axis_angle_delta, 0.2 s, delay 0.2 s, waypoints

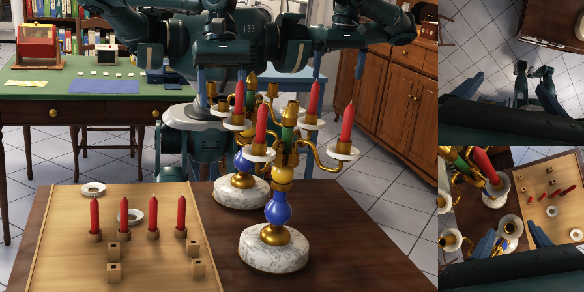R 554 -88 258, 40 3 -92, 0 -100 -3, 69. L 260 282 252, 0 0 -100, 0 -100 0, 110. Base. Camera 1520 -290 543, -91 19 -36, 18 98 7

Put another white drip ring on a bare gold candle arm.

right position: -4.6 -2.9 0.1; rotation: -0.97 -0.10 0.23 0.4
left position: 0.0 0.0 0.0
base: 0.0 0.1 -0.1
